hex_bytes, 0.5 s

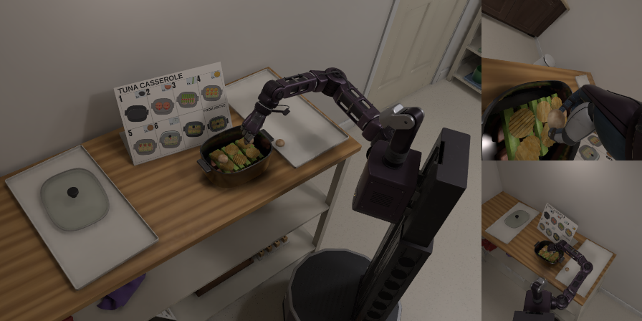R 112 1262 1244, -25 96 12, -43 0 -90, 18, tips 13 17 104, 13 60 106, 5 37 56, -9 35 50, -18 34 45. Base. Camera 1398, 5 74 67, 100 -6 0

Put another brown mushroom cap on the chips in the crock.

6F99228EC8478108F6F4D800800800800800800800800800800800800800800800800800800
